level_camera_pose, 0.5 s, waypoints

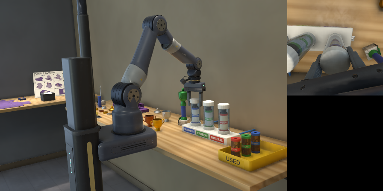R 269 340 1673, 0 100 0, -78 0 62, 57. Base. Camera 503, -1 16 99, 100 5 0
R567585668500600500422500562057 B500500500

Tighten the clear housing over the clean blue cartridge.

R567585668501600500404500527067
